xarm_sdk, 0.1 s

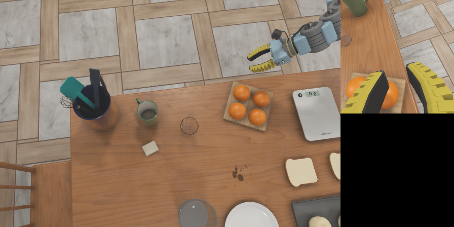R 564 -489 157, 27 -68 -68, -94 -35 -2, 30. Base. Camera 1098 -654 1003, -29 -8 -95, -29 96 1
arm.set_servo_cartesian([563.7, -488.8, 157.4, -177.9, -47.0, -71.1])
arm.set_gripper_position(276)
base.move(0.0, 0.0, 0.0)

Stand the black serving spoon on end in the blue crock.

arm.set_servo_cartesian([537.0, -490.6, 111.4, -178.9, -42.1, -79.4])
arm.set_gripper_position(273)
